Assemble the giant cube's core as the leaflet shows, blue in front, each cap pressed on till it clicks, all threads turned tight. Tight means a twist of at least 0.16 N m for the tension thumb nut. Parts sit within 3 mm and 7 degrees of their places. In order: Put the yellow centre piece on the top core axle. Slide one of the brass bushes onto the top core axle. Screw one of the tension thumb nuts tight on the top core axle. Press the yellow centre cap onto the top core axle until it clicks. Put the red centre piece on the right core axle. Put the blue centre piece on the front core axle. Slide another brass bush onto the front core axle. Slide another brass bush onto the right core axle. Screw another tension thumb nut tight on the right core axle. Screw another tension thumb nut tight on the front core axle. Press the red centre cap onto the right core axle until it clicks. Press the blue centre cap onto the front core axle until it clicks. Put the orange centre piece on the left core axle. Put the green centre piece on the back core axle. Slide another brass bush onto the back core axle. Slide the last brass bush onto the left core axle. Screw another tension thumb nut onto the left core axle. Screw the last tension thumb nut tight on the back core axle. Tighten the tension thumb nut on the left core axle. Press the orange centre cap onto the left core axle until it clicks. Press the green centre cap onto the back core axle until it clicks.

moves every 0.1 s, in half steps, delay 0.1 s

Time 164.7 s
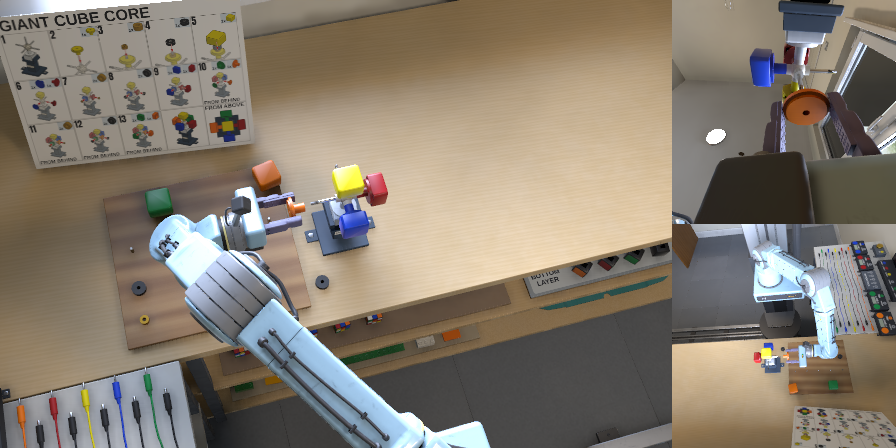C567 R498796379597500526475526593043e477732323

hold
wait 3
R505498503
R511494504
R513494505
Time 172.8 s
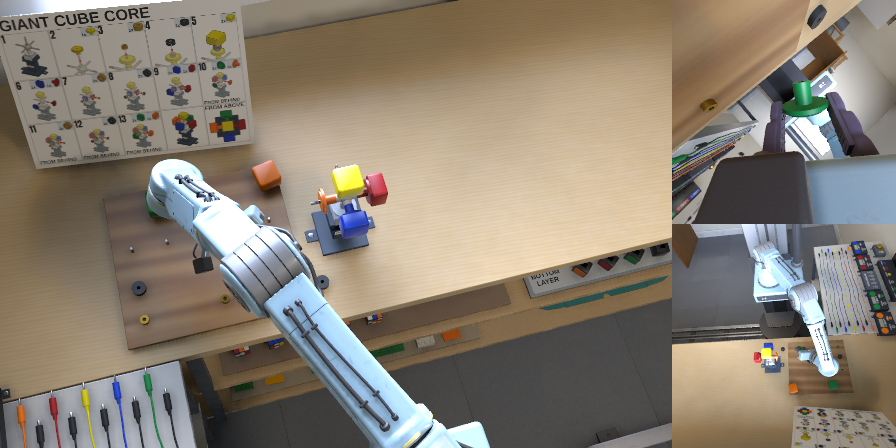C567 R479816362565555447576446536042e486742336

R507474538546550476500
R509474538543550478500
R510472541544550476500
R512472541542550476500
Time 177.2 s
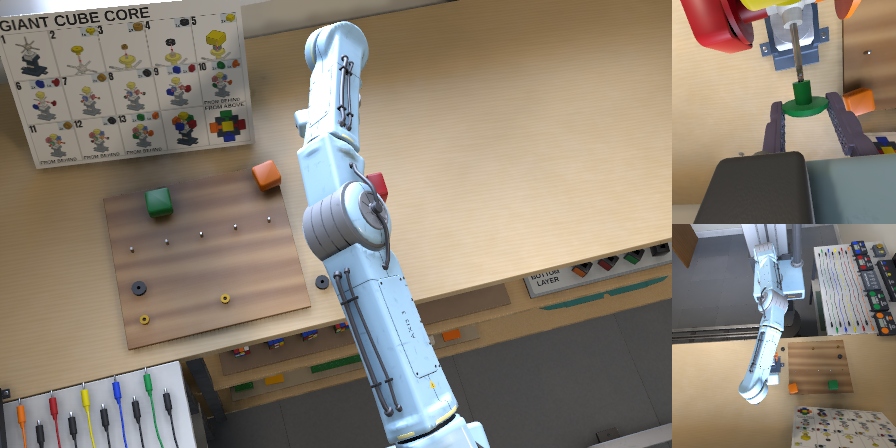C567 R516798411511590459403500474042e513738352

R504500493
hold
hold
hold
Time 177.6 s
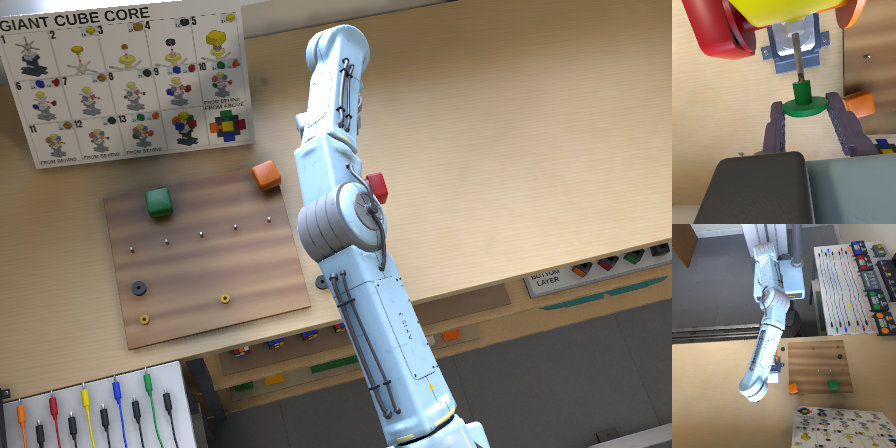C567 R517798410511590459403500474042e512737351

hold
R505500495502506500500
R510500490502512500500
R511500486500510500500
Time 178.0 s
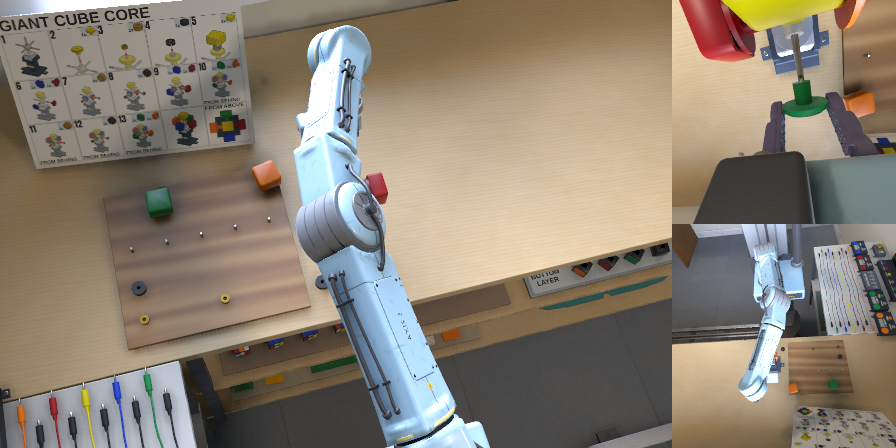C567 R517798409509591459403500477042e511736351

R509500487
R504500493500494498500
R499500496500488498500
R498500500498490498500
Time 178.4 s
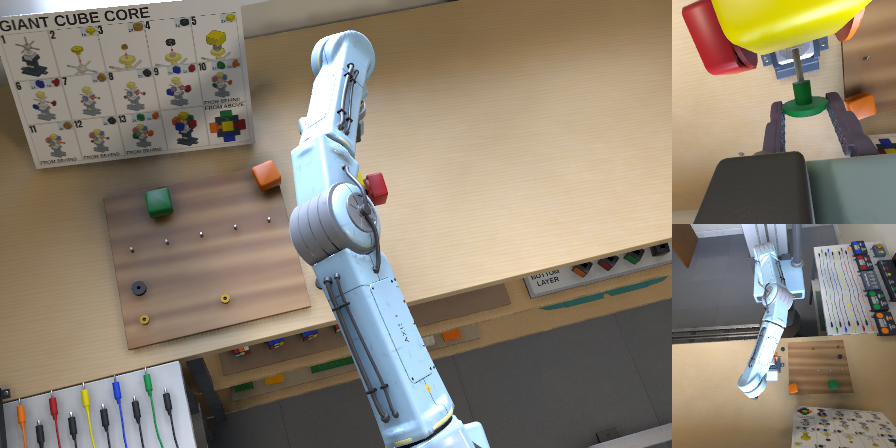C567 R518798407509591459403500477042e509733349

hold
R500500500
hold
hold
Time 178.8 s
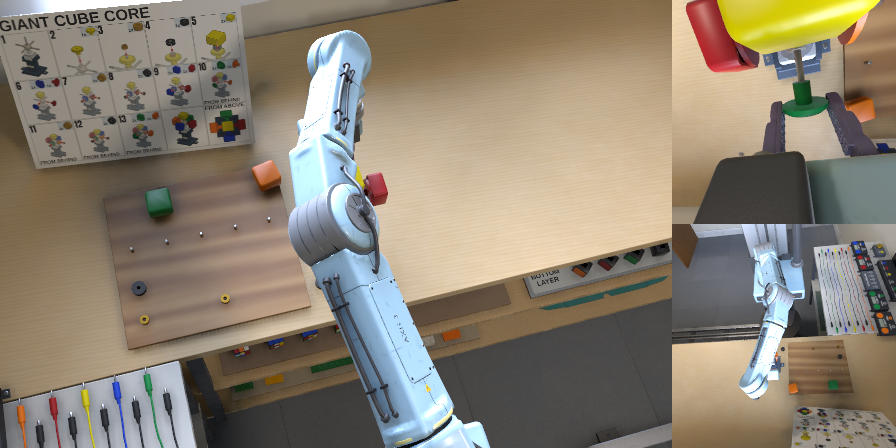C567 R517798407511590459403501474042e509734349

hold
R503500484
R508500471
R508498469502500500500
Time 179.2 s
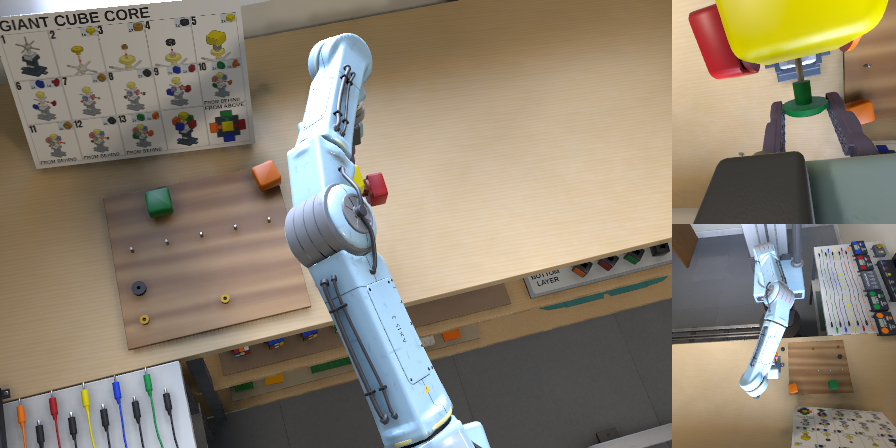C567 R518798405511590459403500474042e508733348

R507498477
R505500487
R501500496
hold
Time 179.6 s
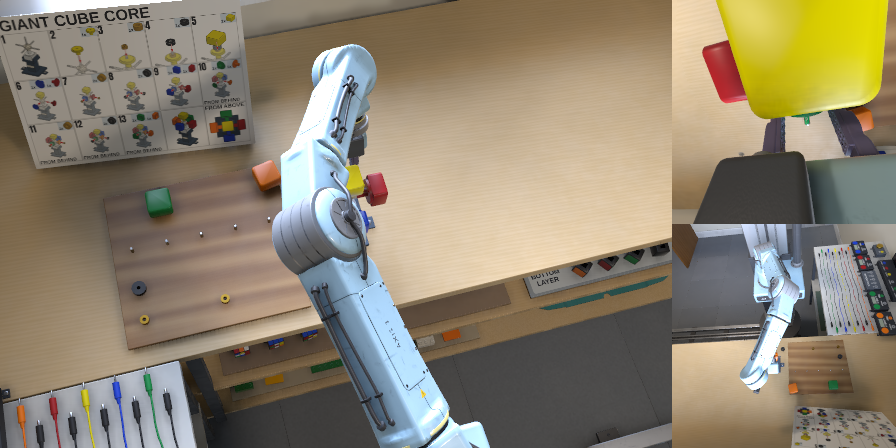C567 R519798401511591460403500475042e504728344

hold
R500500498498500500510
R500500498498500500509
hold
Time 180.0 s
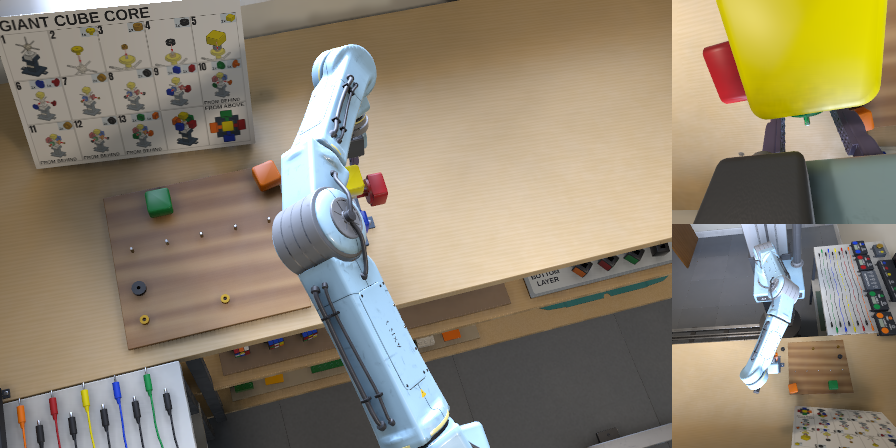C567 R519798401511591459403500475048e504728344

hold
R501496504
R502488509
R501480515
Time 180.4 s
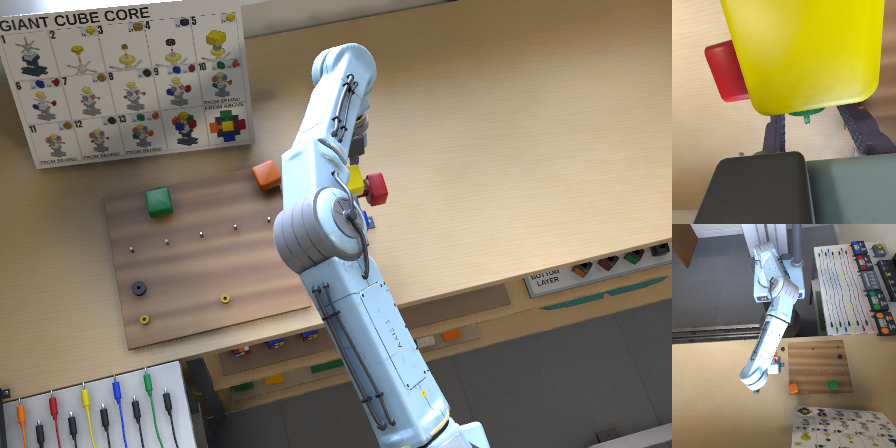C567 R519797401511591459403500475051e504728345

R498470520
R488468518507498505500
R475470511518494512500
R451476498529490516472
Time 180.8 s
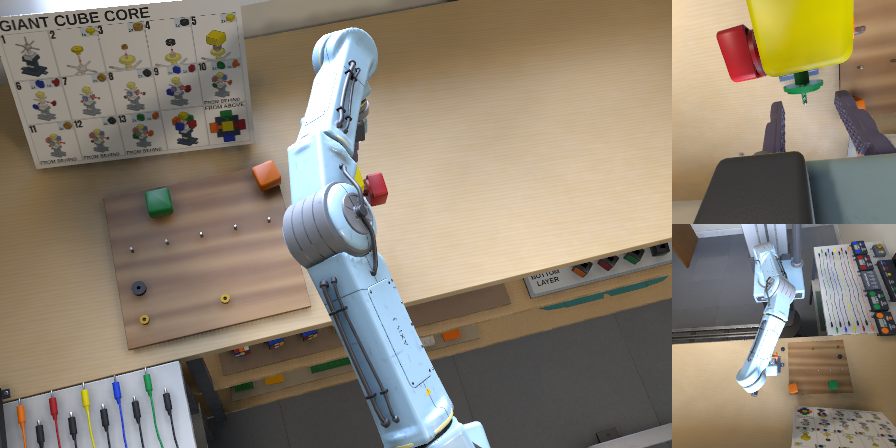C567 R518791405509592463404499474051e507727346

R430486484539488520500
R418496469544486525500
R415510456546486526500
R423524448544486525500
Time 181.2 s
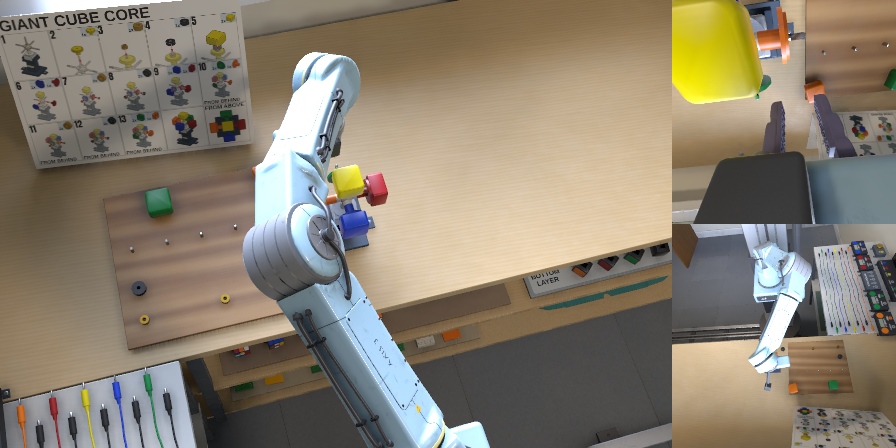C567 R500790399493600495408491462023e492709327

R433534446540488522500e461452421
R448538445538488522500e480456437
R459538451533490519500e502458460
R467534459528492514500e511466478
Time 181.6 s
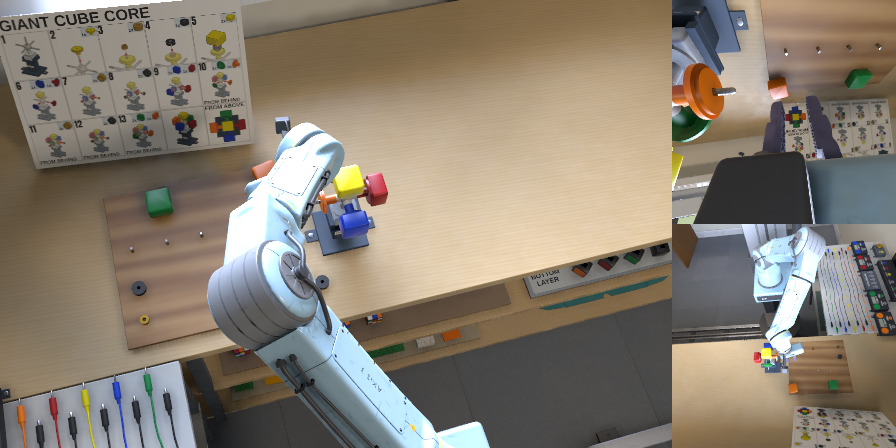C567 R488797388478596518413489452023e487702315

R471530462524494513500e507478485
R473530462522494513500e493494484
R473530462522492513500e466516475
R471534462524492513500e438542463
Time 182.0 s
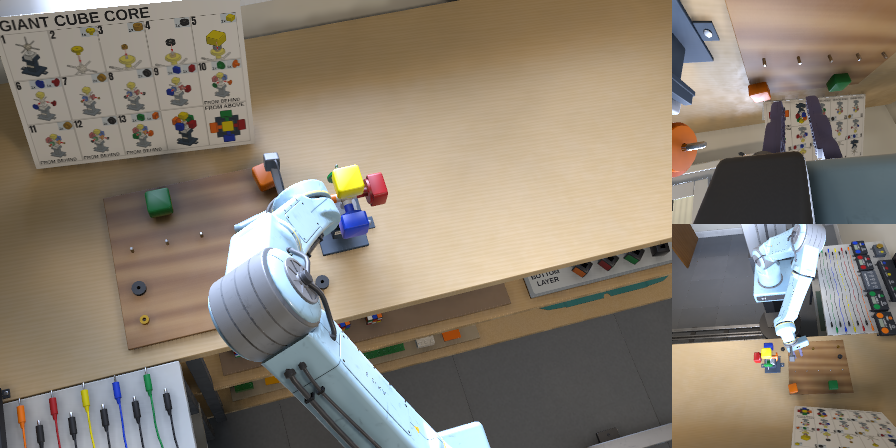C567 R482803380467588534416490446023e488697310

R467534459527492516500e420564453
R464536458529492516500e420576451
R455544448536488522500e417596447
R449554439544486525500e414624440
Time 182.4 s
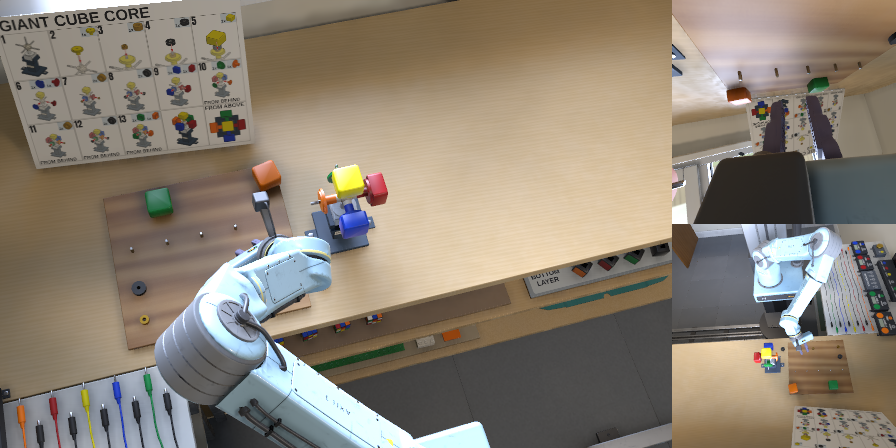C567 R475812370455575548421492439023e473709301

R456552444544486523500e426630442
R466544456539488520500e445624450
R479532471527492516500
R489518485516494511500
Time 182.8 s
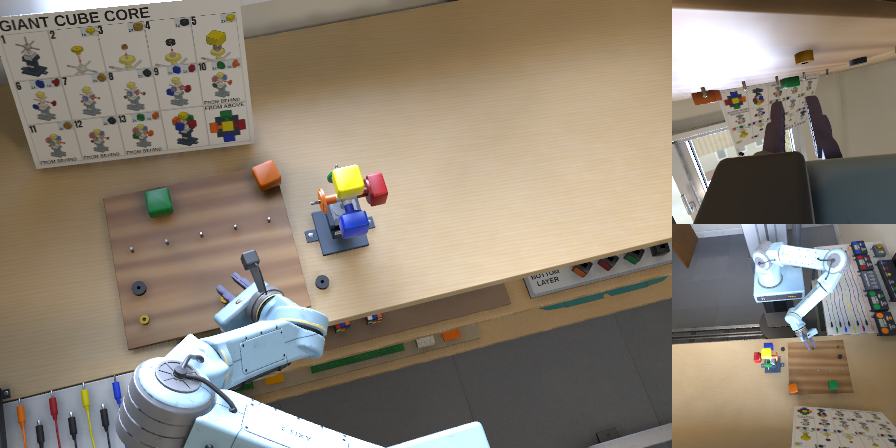C567 R467822359440551562428499431023e458734289

R495510495509496506500
hold
hold
hold
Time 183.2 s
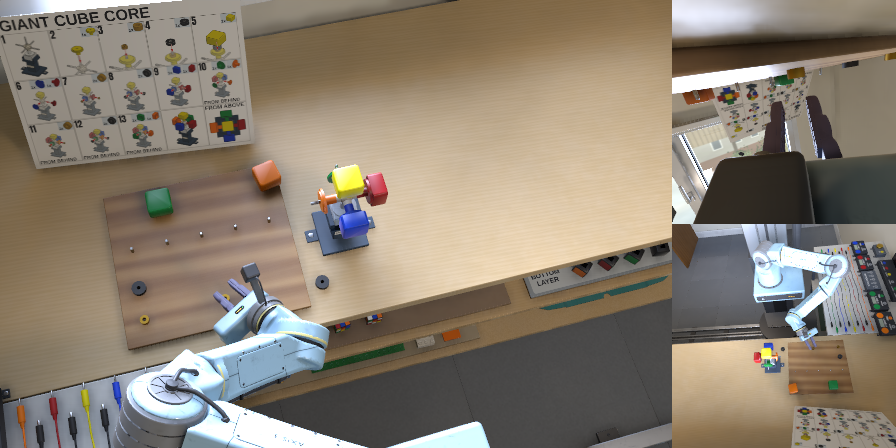C567 R466824358437545563429500430023e455743287

R495514495
R490526490
R492530490
R495524495500500500477
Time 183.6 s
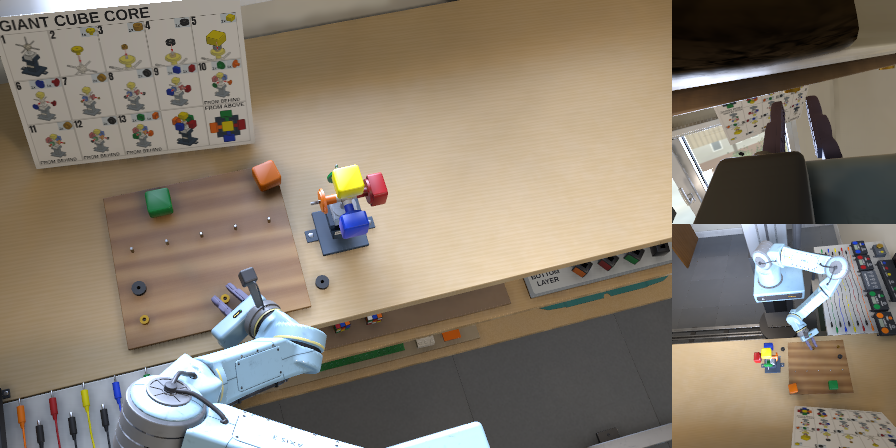C567 R465827357437545563429500430023e455745286

R498514498
R498504498
hold
hold
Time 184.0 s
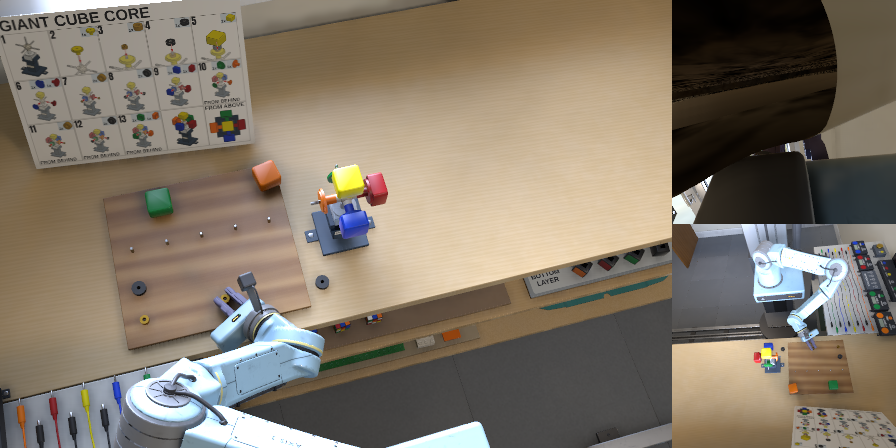C567 R464830356437545563429500430015e454747286

hold
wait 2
R500492500
R500480502496500499500
R506470511485502495500e513442517
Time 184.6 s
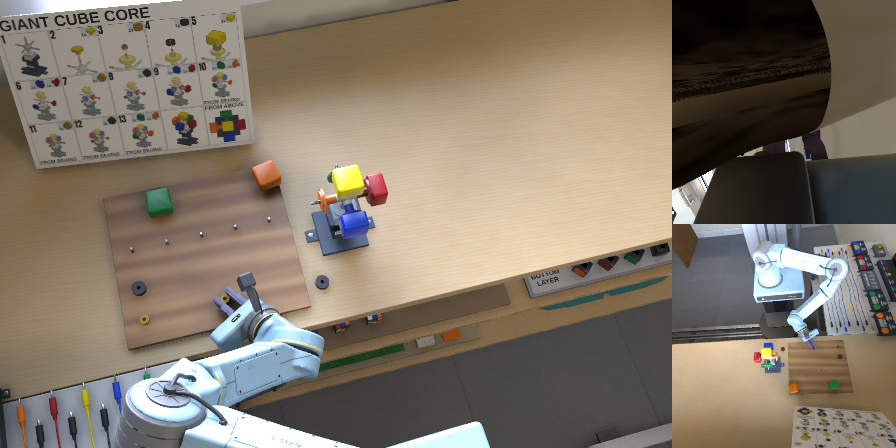C567 R464829356437545563429500430014e454747286

R513462525471504490500e529406538
R524454544458504487500e557372571
R533446560450504486500e583360586
R536444564450504484500e592376580
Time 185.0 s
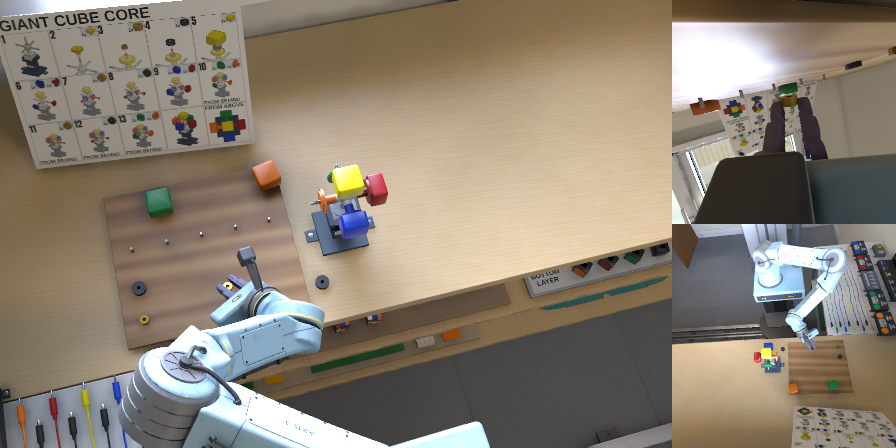C567 R467821361442560554428491432014e461728294

R535450560454502485500e596396572
R532456553460502486500e604412572
R529462549465502489500e603428568
R527462546469502490500e579456553
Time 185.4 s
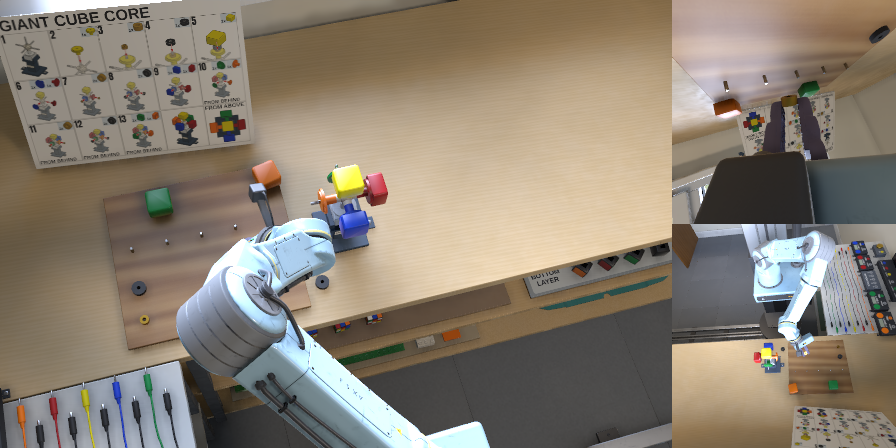C567 R474810374450581531425477438014e482705311

R524466544469502490500
R524468544467502489500
R529468547465504489500
R533470549464504489500
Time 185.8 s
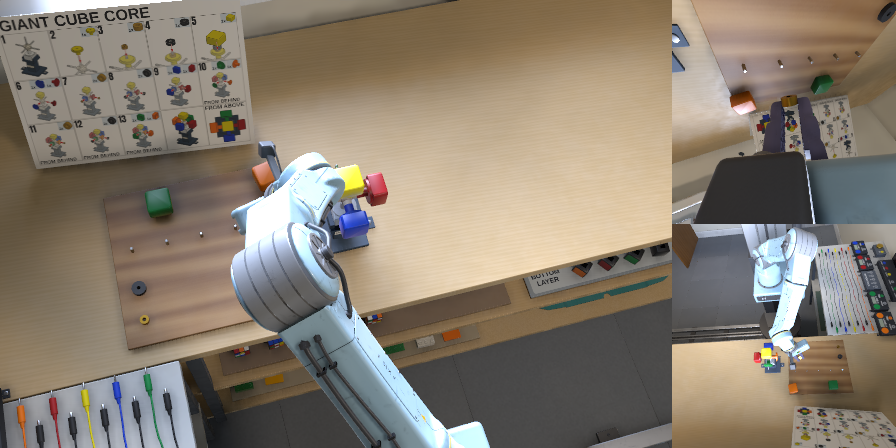C567 R479802384457590512422470445014e494700320

R535470550464502487500
R543474551462502486500
R549478551462502488500
R551484549462502488500
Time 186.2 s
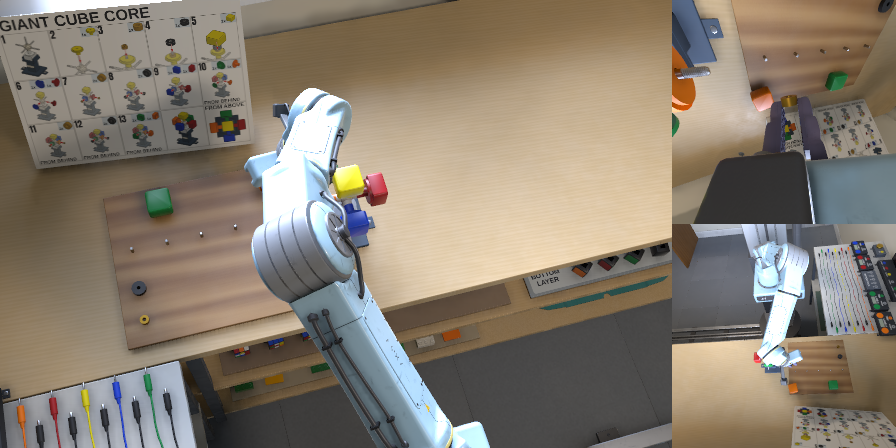C567 R488795397467593484417464458014e502710335

R551488541465502489500
R549492532469502490500
R549494530471502490500
R554498527473502493500
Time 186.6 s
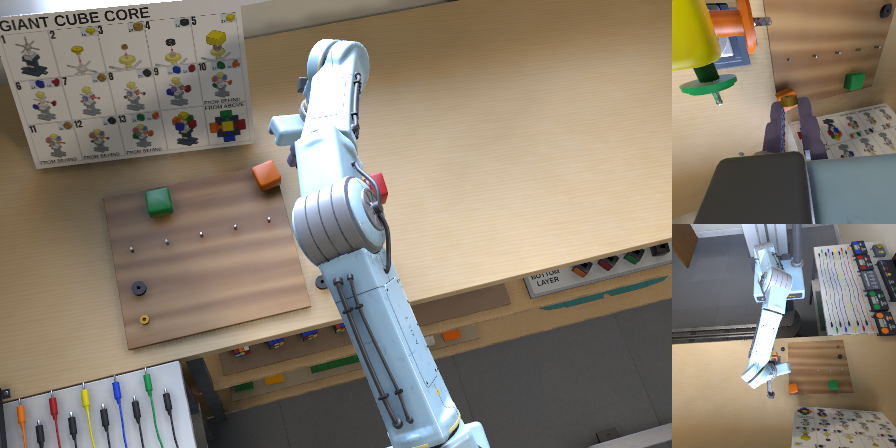C567 R498792405474590464413462467014e511721346

R565502521475502493500
R563506513481502494500
R544510505488500498500
R522508500
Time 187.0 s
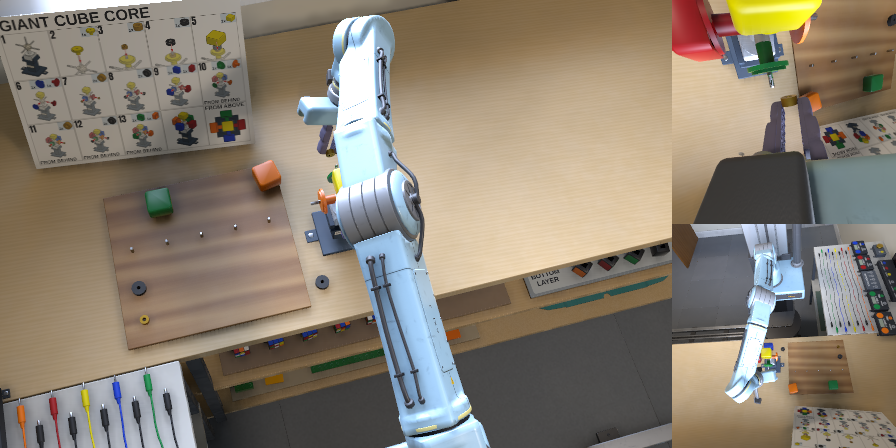C567 R512792410478584450411462476014e525734355

R508504500498500500500
hold
R500500500
hold
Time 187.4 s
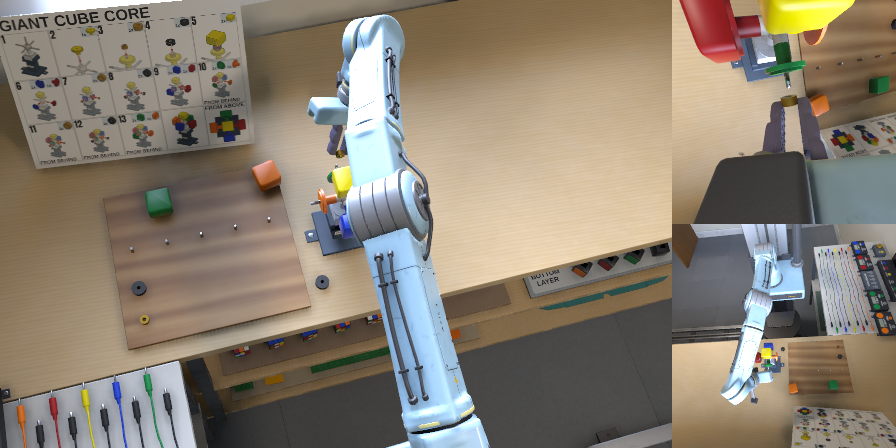C567 R515793410478582447411462477014e528737356

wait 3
R494510499
R491522496
R491524494
R495518493
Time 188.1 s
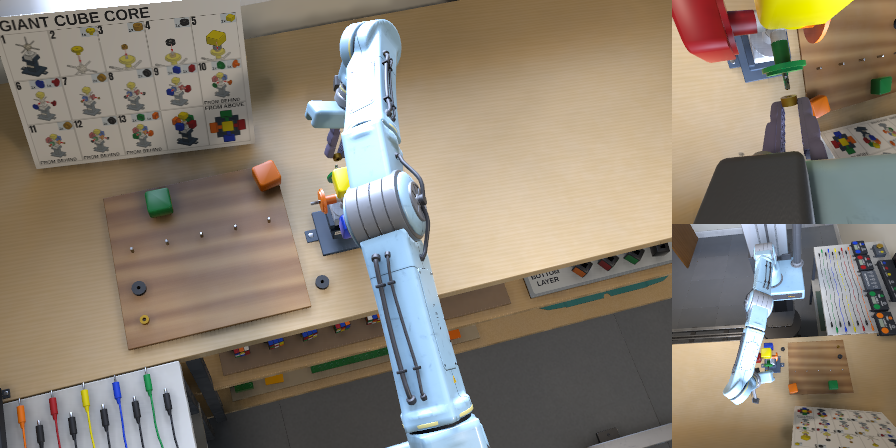C567 R513796409478582447411462477014e527737356

R498510491
R502504492
R502500490
R502500490
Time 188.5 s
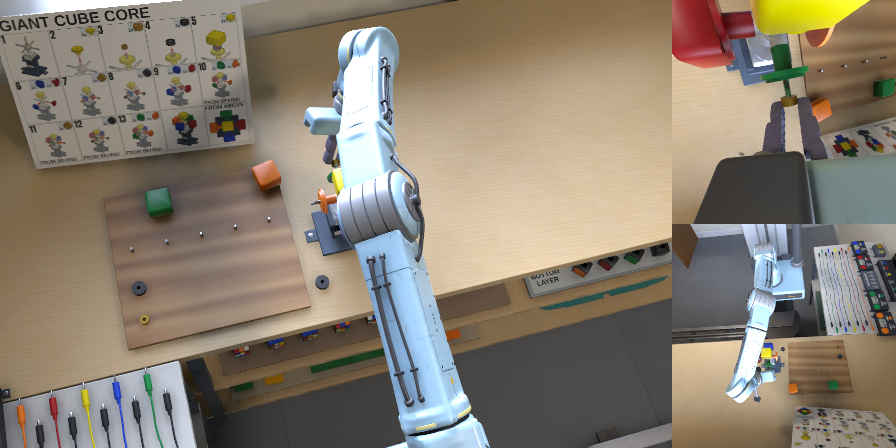C567 R513798407478582448411462477014e525736355

R502500492
hold
hold
hold
R505500495496508499500
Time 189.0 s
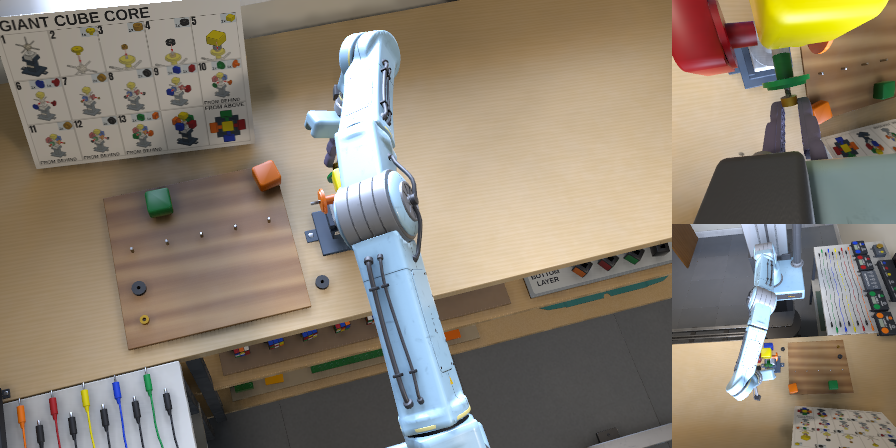C567 R513798406478582447411462477014e523734355

R510502490494516499500
R510502490496512499500
R508502489498504498500
R508502491500498498500
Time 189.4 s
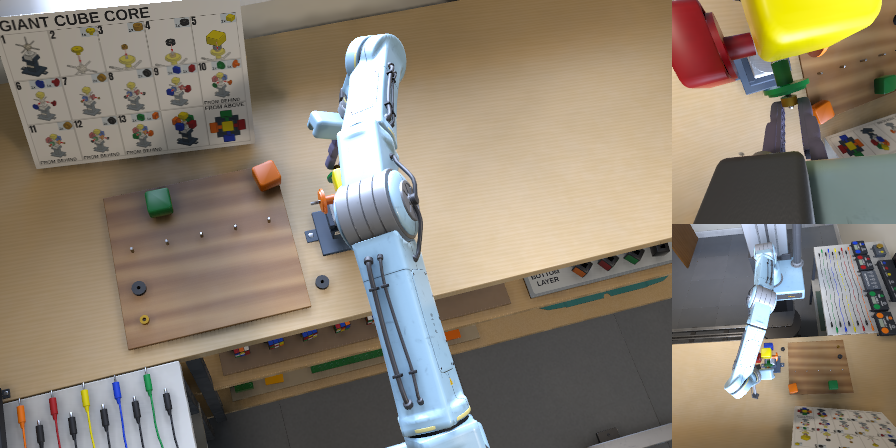C567 R514798405474581447409461485014e523732354

R505502495500496498500
R502500498502490498500
R498500498506486501500
R498498498504488501500
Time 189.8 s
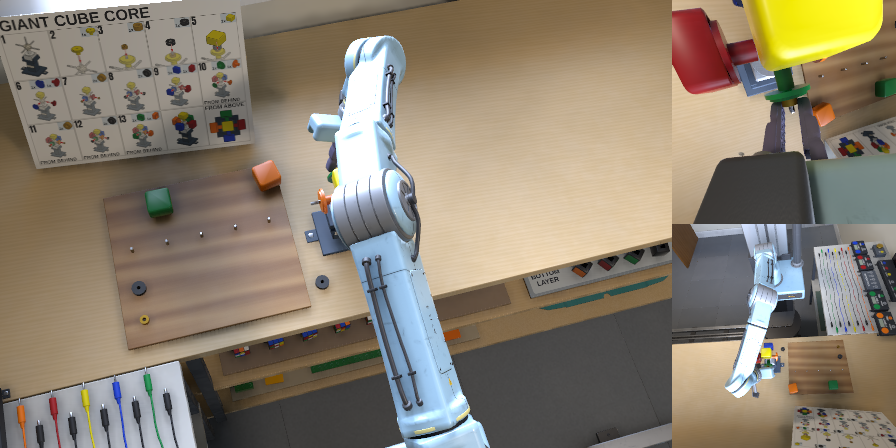C567 R514798404477582447410462480014e522730353

hold
hold
R500500500500500500510
R502500502500500500508
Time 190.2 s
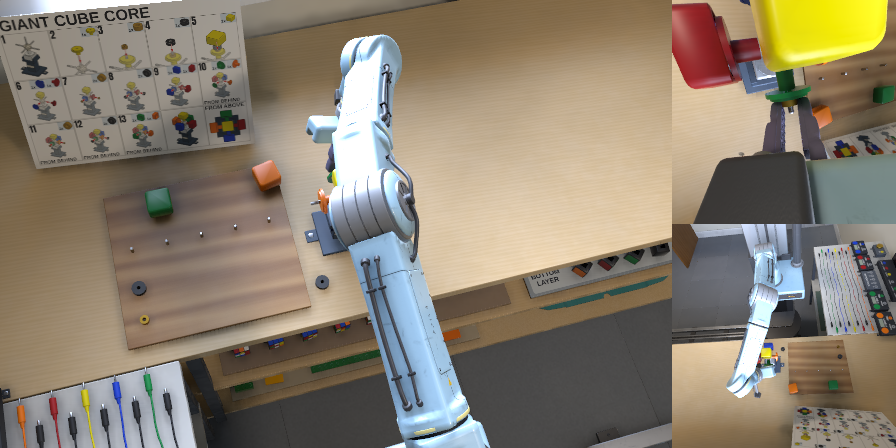C567 R514798404479582447411462476014e522730353

R505496505
R506492509
R507484514
R501480516
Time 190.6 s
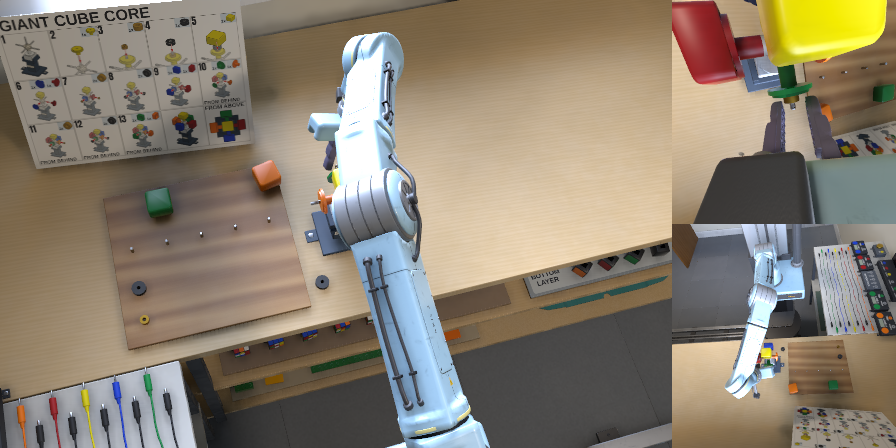C567 R515797405479582447411462476022e523731354

R481476515502496502500
R454478505505492507500
R428492483509482514500
R409508463514472523500
